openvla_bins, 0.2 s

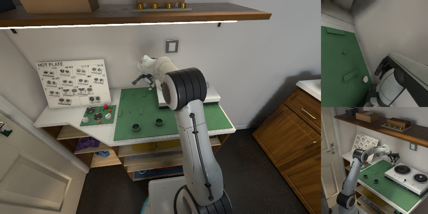R -77 -173 960, 35 48 81, -53 -61 59, 20, tips 24 38 155, 24 96 157, 8 61 105, -14 57 94, -30 56 84. Base. Head -7 46. Camera 631, 0 -70 -72

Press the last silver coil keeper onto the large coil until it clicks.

128 128 128 128 128 128 36 128 128 128 128 128 128 128 128 128 128 128 128 128 128 128 128 128 128 128 128
